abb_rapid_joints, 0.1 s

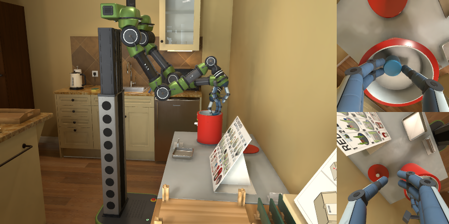R joints -9 24 104 -22 -92 -152, 623 -178 333, 1 0 -100, -89 45 -1, 20, tips 0 -19 146, 12 18 147, -12 18 147. L joints -17 35 64 39 -112 75, 599 -2 208, 0 0 -100, -67 -74 0, 34, tips 0 27 145, 12 -25 146, -12 -25 146. Torso joints 786. Base. Camera 485 -1899 656, -10 97 -23, 99 11 1
T_ROB_R: MoveAbsJ [-9.0,23.6,103.8,-22.1,-92.3,-152.0], vmax, fine, tool0;
T_ROB_R: g_MoveTo 20.0;
T_ROB_R: Set_thumb [0.0,-19.3,145.8];
T_ROB_R: Set_index [11.5,17.6,146.9];
T_ROB_R: Set_middle [-11.5,17.9,147.0];
T_ROB_L: MoveAbsJ [-16.9,34.5,63.8,38.7,-112.5,75.3], vmax, fine, tool0;
T_ROB_L: g_MoveTo 34.3;
T_ROB_L: Set_thumb [0.0,26.6,144.6];
T_ROB_L: Set_index [11.5,-24.8,146.4];
T_ROB_L: Set_middle [-11.5,-24.9,145.9];
Set_torso [785.8];
Set_base [0.0,0.0,0.0];

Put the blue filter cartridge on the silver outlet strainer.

T_ROB_R: MoveAbsJ [-9.0,23.6,103.9,-22.1,-92.4,-152.0], vmax, fine, tool0;
T_ROB_R: g_MoveTo 19.5;
T_ROB_R: Set_thumb [0.0,-18.7,145.4];
T_ROB_R: Set_index [11.5,17.5,147.0];
T_ROB_R: Set_middle [-11.5,17.8,147.0];
T_ROB_L: MoveAbsJ [-16.6,32.1,67.8,40.3,-107.1,84.7], vmax, fine, tool0;
T_ROB_L: g_MoveTo 37.8;
T_ROB_L: Set_thumb [0.0,28.4,144.5];
T_ROB_L: Set_index [11.5,-26.6,146.3];
T_ROB_L: Set_middle [-11.5,-26.8,145.9];
Set_base [0.0,-0.1,0.0];
